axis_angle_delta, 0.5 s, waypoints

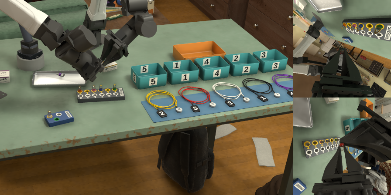R 337 -23 119, 23 72 -65, 37 55 75, 11. L 334 4 113, -28 -79 -54, 90 -1 -44, 11. Camera 1239 -1146 882, -45 72 -52, 83 55 5

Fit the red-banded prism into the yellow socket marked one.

right position: 0.0 0.0 0.0; gripper: 0.1
left position: 0.0 0.0 0.0; rotation: 0.19 0.94 -0.30 0.1; gripper: 2.6
